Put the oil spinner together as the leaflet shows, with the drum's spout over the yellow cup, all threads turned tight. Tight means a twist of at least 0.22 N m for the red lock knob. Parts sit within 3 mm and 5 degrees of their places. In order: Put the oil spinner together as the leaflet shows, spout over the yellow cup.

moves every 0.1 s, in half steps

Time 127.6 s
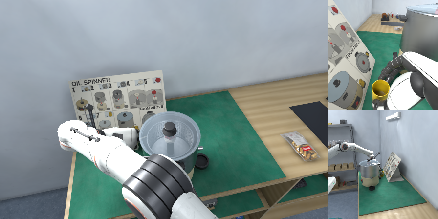C545 R457680383502587550600500496050t522531677i533602678m509603678r486557594l470555585e495586286

Ri500495500m500495500
Rt500504500i500495500m500495500
Rt500499500i500495500m500495500
Rt500503499i500499499m500499499
Rt500510498i500498499m499497498r500500497l500501497
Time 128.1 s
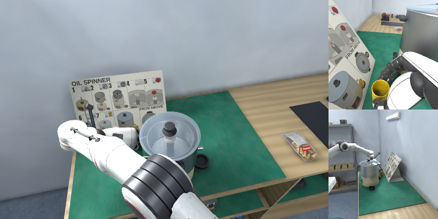C545 R457680383502587550600500496045t522532676i534598678m509598678r486557594l470555585e495585286

Rt501516497i499496499m499496498r500500496l501500496
R502486498t501515497i499494499m500494498r500500496l501501496
R502466498i499493498m500493498r500500496l501501496
R499442508498496500500r500500496l501501496
R495422524496490498500i499493499r500501496l500501497
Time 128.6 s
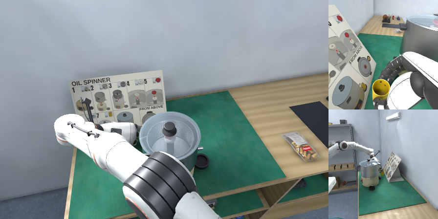C545 R456671385501587549600500499042t522534676i533598677m509598677r486557587l470557578e496583285

R493410537494486497500r500501496l500501497
R488404547494482497500
R487402553494478497500m500493498r499501496l500501497
R489404553494478497500
R503404553494476497500
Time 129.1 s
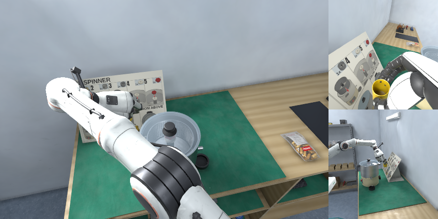C545 R453646398495591542598498517042t522534676i533598678m509598677r486558581l469558574e499583289

R518404549494470497500r500502498l500501498
R539406545496466498500
R558420534496466498500
R575434526496466499500
R589444517496466501500
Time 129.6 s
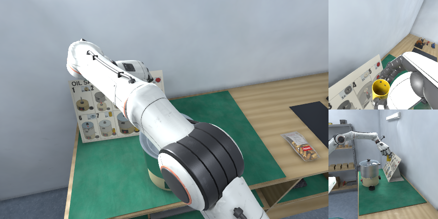C545 R466625408485593533588497547042t522534676i533598678m509598677r486560580l469559572e512566287

R598452508496466501500
R606456503496466501500
R611460502498466502500
R610462504498466502500
R609464502498466502500
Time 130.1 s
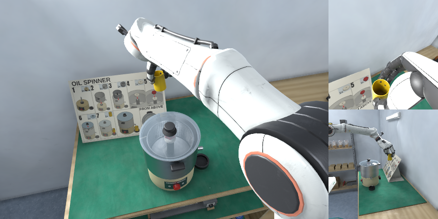C545 R494614410475594522567500574042t522534676i533598678m509598677r486560580l469559572e535544276

R611466500498466504500
R609474496499466506500
R608484492499464506500
R601494485501466506500
R592508477501470506500
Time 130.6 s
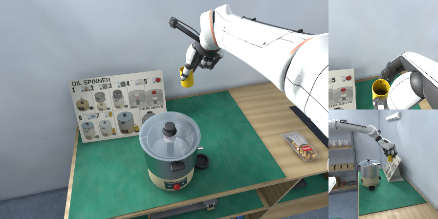C545 R521610408465593511539503592042t522534676i533598678m509598677r486560580l469559572e551537267

R582518470501472508500
R573530465503474508500
R568546456503474506500
R559562449503476506500
R548574444501480506500
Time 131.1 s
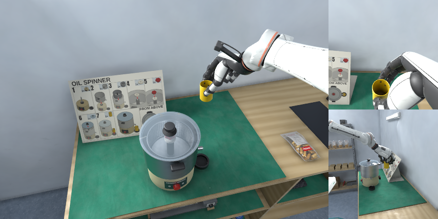C545 R539622396457590504515503599042t522534676i533598678m509598677r486560580l469559572e559534261

R534582438501482506500
R522584436501486506500
R516588436501488504500
R510590437502488502500
R508590438499490504500
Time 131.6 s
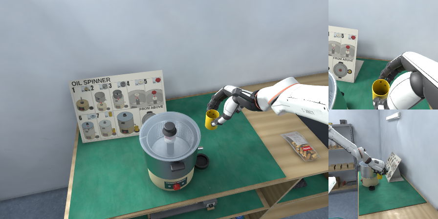C545 R544646379454589500503501600042t522534676i533598678m509598677r486560580l469559572e562534260

R508590437499490504500
R510588439499490504500
R507582442500492502500
R507572448502492502500
R505554460502494502500
